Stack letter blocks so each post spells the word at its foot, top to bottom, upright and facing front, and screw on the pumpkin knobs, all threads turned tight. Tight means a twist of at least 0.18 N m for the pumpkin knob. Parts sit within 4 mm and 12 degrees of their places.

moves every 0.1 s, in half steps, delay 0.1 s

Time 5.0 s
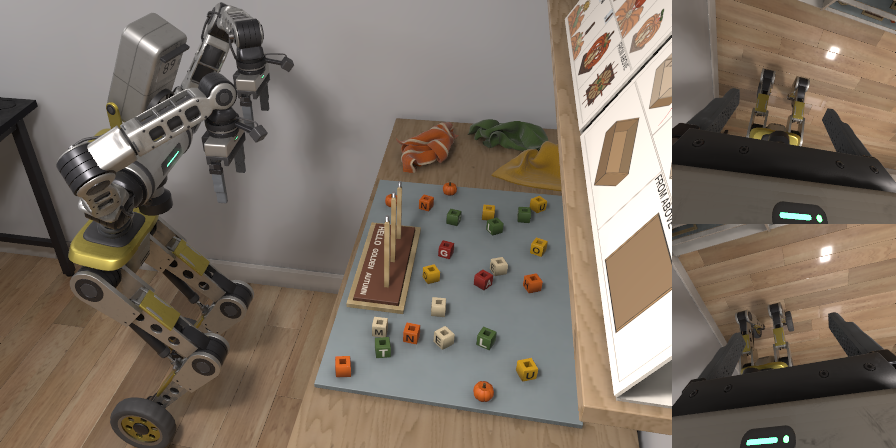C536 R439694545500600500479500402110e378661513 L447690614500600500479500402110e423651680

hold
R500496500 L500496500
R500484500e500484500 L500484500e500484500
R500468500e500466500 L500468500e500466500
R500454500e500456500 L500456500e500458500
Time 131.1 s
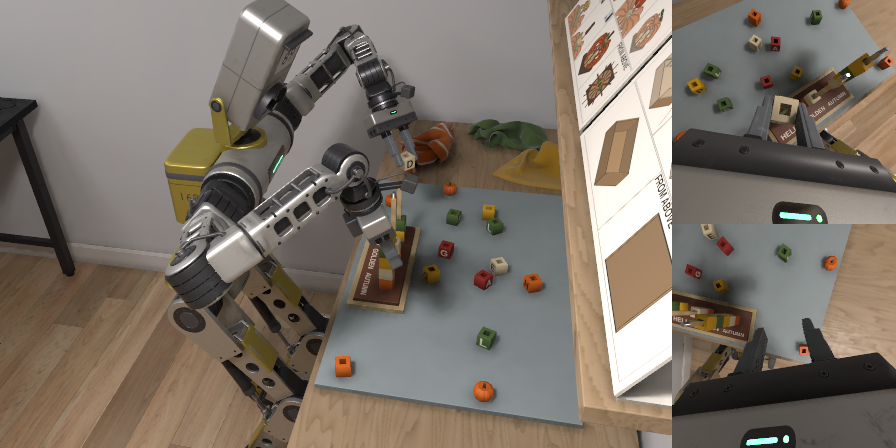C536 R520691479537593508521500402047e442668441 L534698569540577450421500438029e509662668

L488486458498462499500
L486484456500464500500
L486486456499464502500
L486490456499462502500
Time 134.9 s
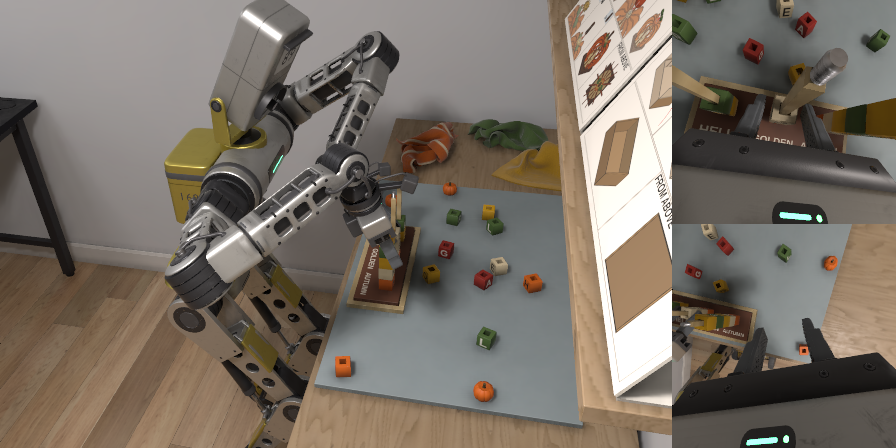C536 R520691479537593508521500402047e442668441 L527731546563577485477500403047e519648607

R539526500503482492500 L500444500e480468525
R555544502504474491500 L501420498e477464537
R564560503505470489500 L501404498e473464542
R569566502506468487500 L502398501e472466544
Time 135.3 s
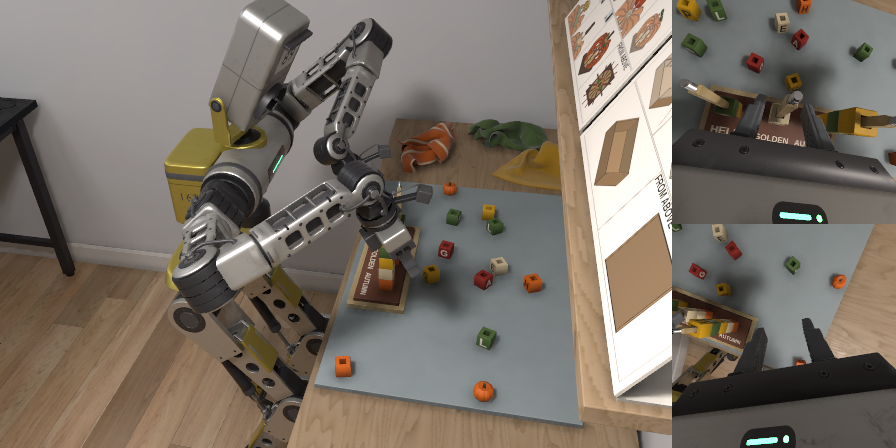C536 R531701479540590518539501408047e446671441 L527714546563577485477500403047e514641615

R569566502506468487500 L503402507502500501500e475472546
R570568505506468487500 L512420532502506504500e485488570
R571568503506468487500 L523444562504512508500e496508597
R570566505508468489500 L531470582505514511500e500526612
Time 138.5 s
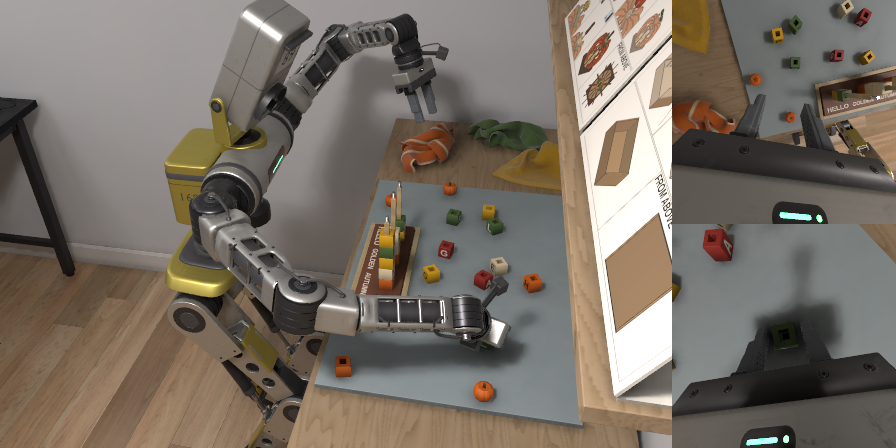C536 R569750485536577553583500444029e479694452 L550692612529593477438500421047e498669680

R500500500500500500490
R500500500500500500490
R500500500500500500490
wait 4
R498474506500502500500
R493446517500506500500e487464491 Le499500502
R484432537500514500500
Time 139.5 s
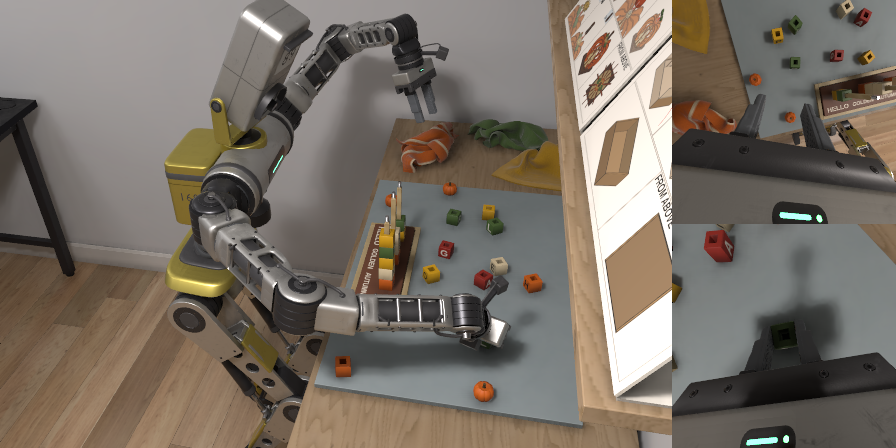C536 R569744487538577552581500442029e477691451 L550692612529593477438500421047e498669680

R477430554502522501500
R471430563502526501500
R470432567500528500500
R469434569500530500500e485434504
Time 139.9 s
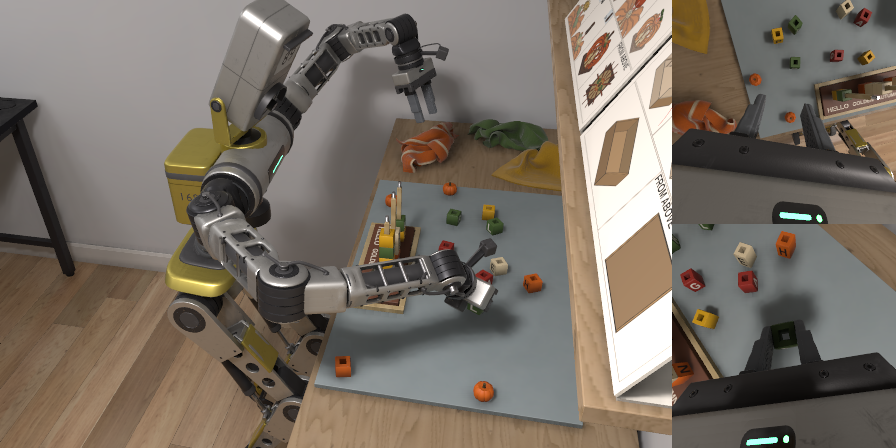C536 R564730498546577545571500429029e471679448 L550692612529593477438500421047e498669680

R469434569502528501500e491430513
R469434569502528501500
R469434569501530503500
R468438570501530503500
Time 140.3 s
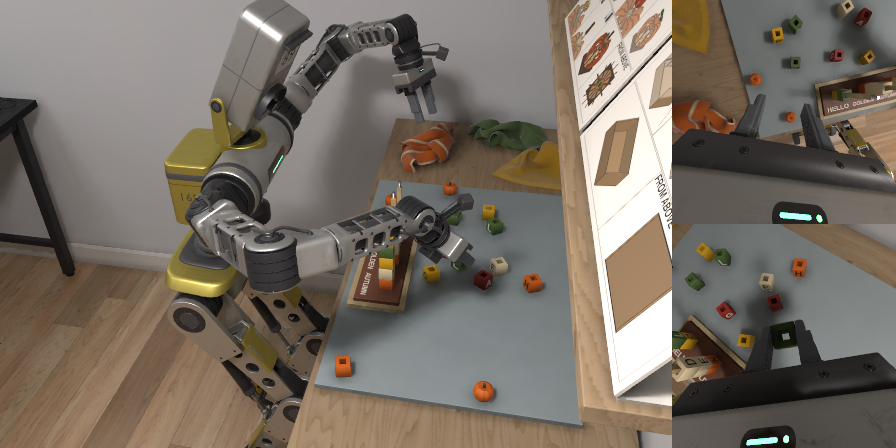C536 R557715513555576534554500416029e470664452 L550692612529593477438500421047e498669680

R466446574502530501500
R465462578502534501500
R463476581500536500500e525428573
R462484586500536500500e527430587
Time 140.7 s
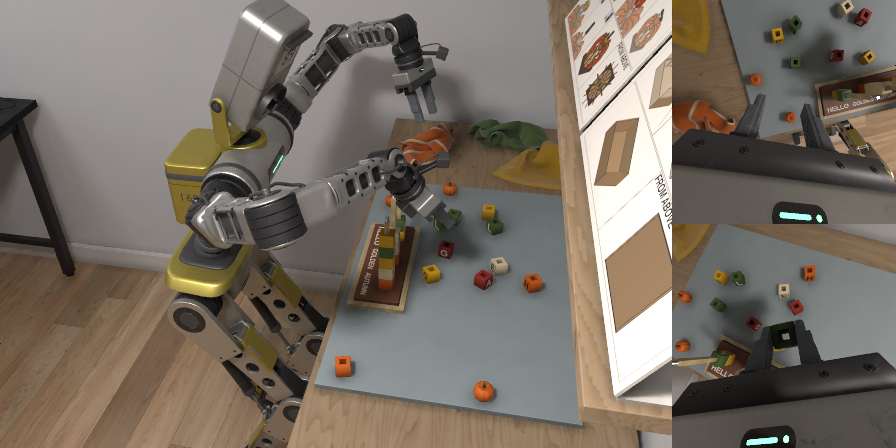C536 R548704533562577518528499404029e474648465 L550691612529593477438500421047e498669680

R461488585502536501500e528440597
R461490585503536499500
R461492585503536499500
R461492585502536501500
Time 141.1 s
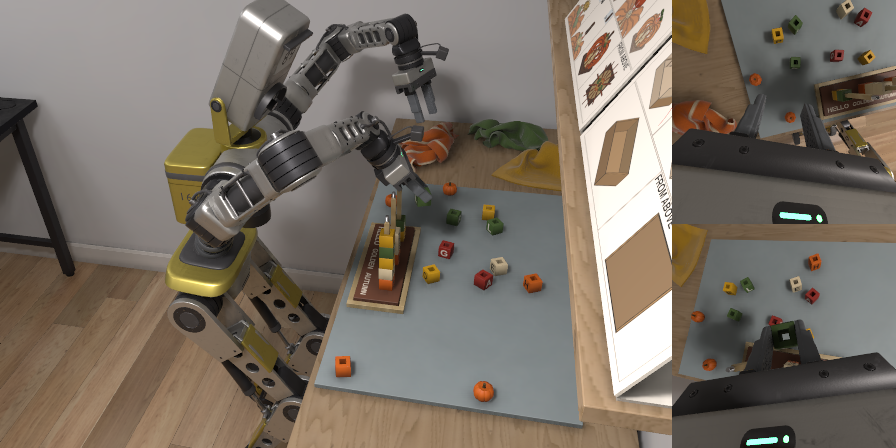C536 R541702549564576503505500400029e479637488 L550692612529593477438500421047e498669680

R463490581500534500500
R468490568500528500500e498480601
R476494549502520501500
R487498525502510501500
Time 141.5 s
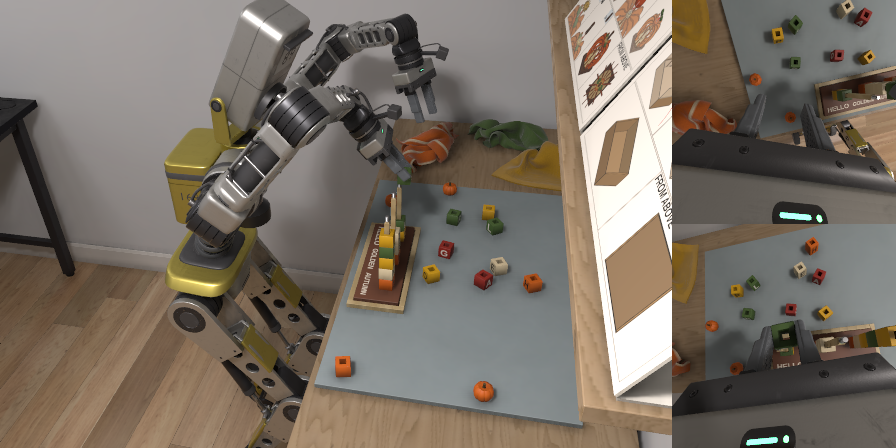C536 R532700567563577487479500402029e480632509 L550692612529593477438500421047e498669680

R497500508500504500500
hold
hold
R503510499
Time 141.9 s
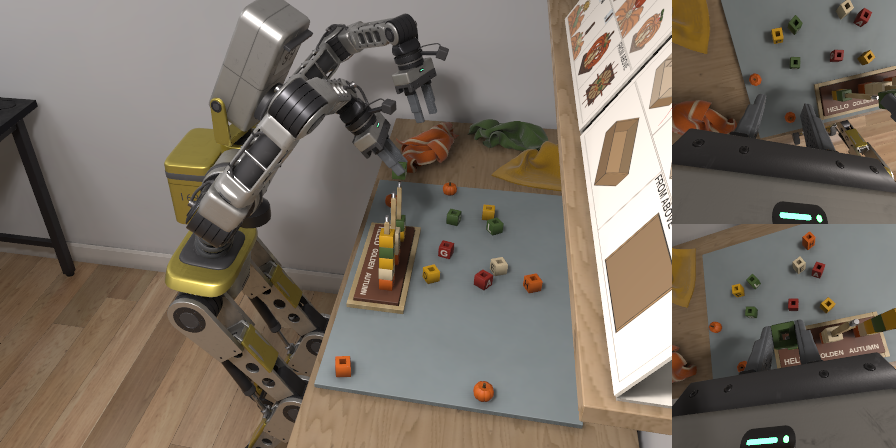C536 R532700568562577486477500403029e480632511 L550692612529593477438500421047e498669680

R503522499
R500530500
R500532500
R500532500
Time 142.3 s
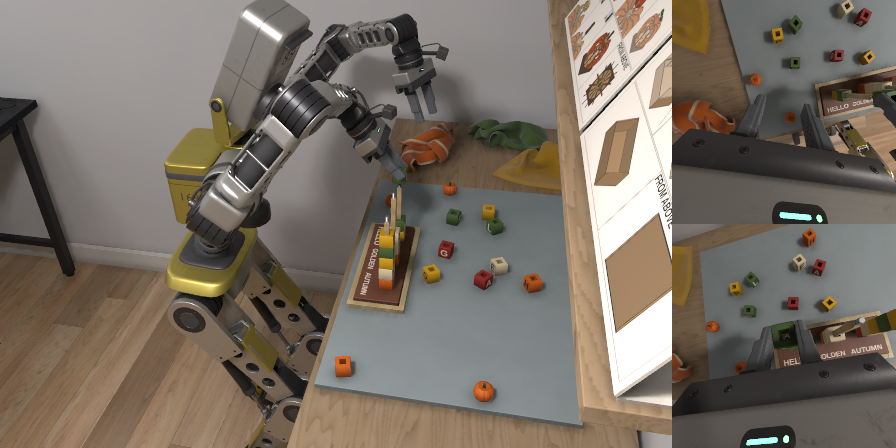C536 R532705568563577486478500403029e482634512 L550692612529593477438500421047e498669680

R500538500
R500556500e514512522
R500572500
R500570500
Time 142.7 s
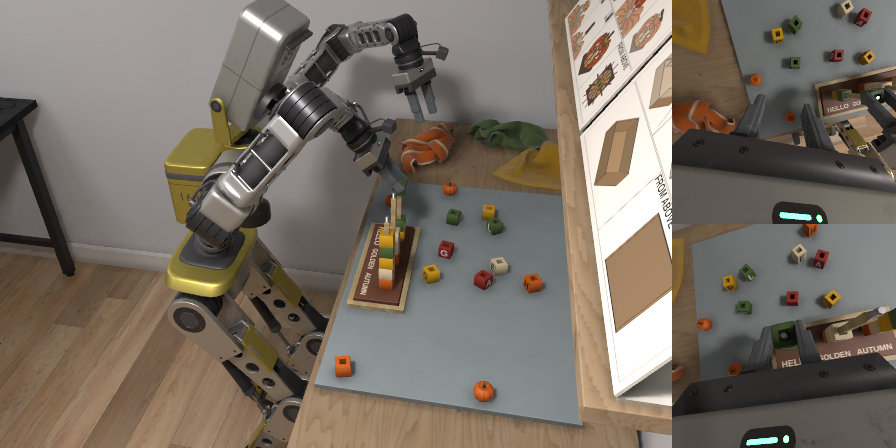C536 R532716568563577486477500403029e486637516 L550691612530593477438500421047e498669680

R500562500
R500546500
R500532500
R500516500
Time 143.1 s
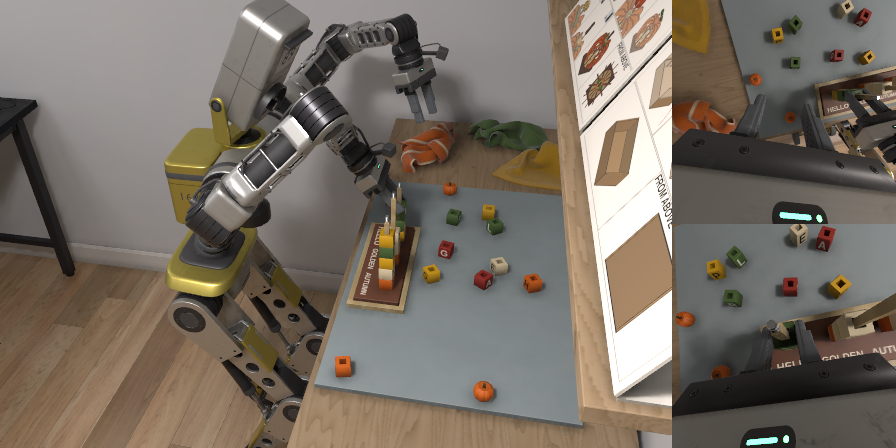C536 R532728568563577486478500403029e489641520 L550692612529593477438500421047e498669680

hold
hold
hold
R500500500500500500518
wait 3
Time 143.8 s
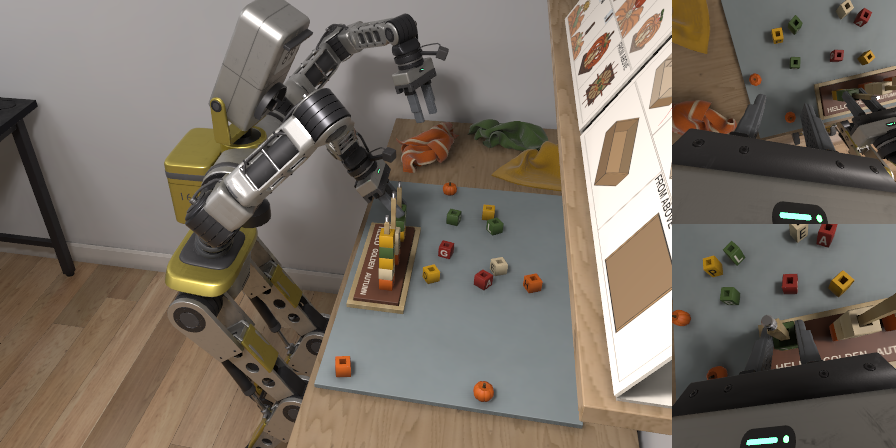C536 R532730568563577486478500403029e490642520 L550692612529593477438500421047e498669680

hold
hold
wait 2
R500472500e486484493 L512508476500492500500
R500440500 L523520453500484500500
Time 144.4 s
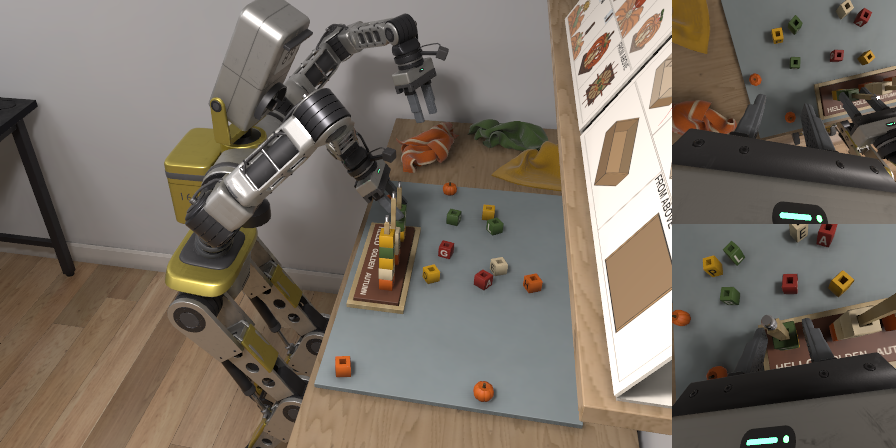C536 R532729568562577486478500403047e489640520 L551692612530593477439500421047e499668679

R501414498 L530534433500478500500
R501402496 L536546423500474500500e549468444
R499398487 L539552420499472502500e552468432
R495406472501496503500 L539552420500472500500
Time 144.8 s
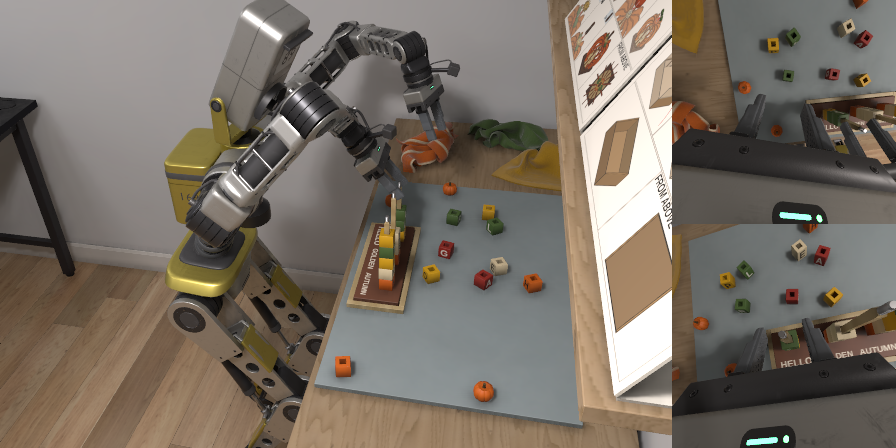C536 R532707567563577486478500402047e482633511 L559702594533593484457500410047e509661667

R493430444501492506500 L537552419500474500500
R491456415500488507500e467496397 L538552417500474500500
R488478402500486510500e464508387 L537552419500474500500
R486490398499486512500e462520386 L537552419500474500500
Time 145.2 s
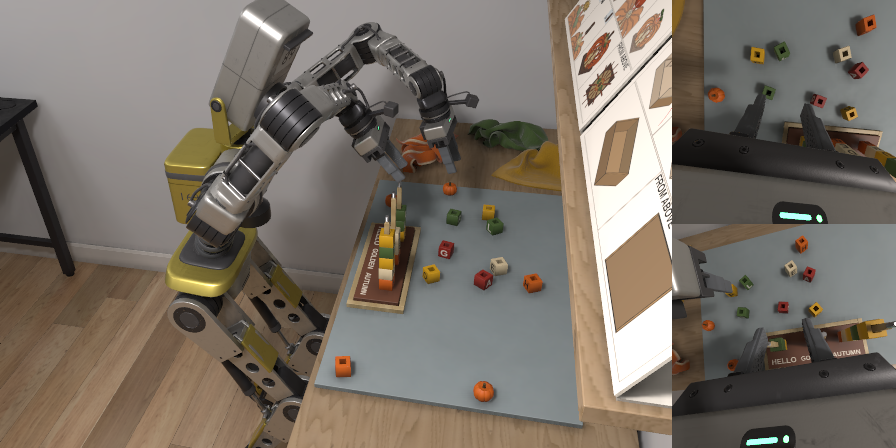C536 R530695553560580491485500401047e474632489 L566712578535593491473501404047e521659647

R486496398499486512500 L539552420499472502500
R486496398499486512500 L539554420499472502500
R486496398499486512500 L539552420500474500500
R486496398499486512500e444550412 L538552421500474500500e516528392
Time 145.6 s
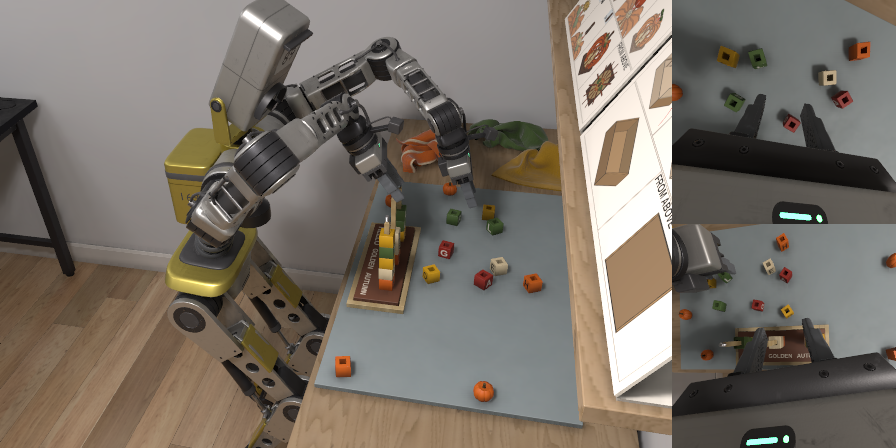C536 R527694527553585498498499400047e464642464 L576725558534594499497500400047e529664624

R486496398499486512500e439552423 L536552420500474500500
R486494398499486509500e439556433 L535552425498476499500
R486494398499486509500 L528546439498480499500
R486494398499486512500 L521536459500486500500
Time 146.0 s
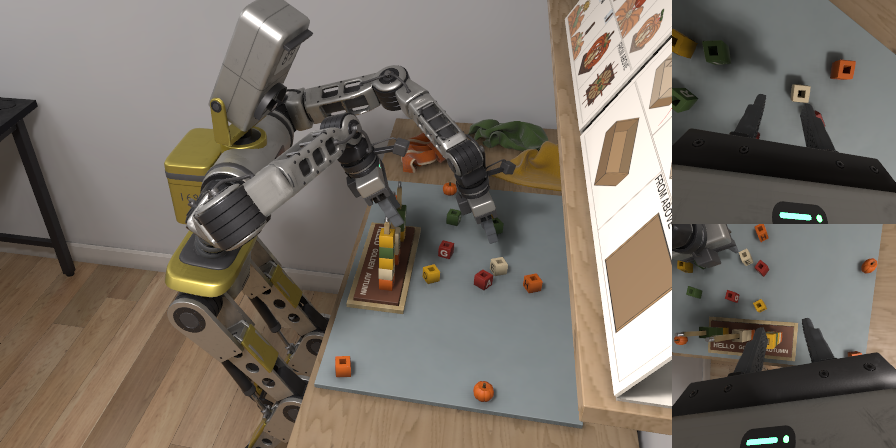C536 R523693504546589503509499400047e451654449 L583737542534594505515500401047e529674601

R486494398499486512500 L512520479500492500500
R486494400498486510500
R488494419497490508500
R491496443498492506500e479514492
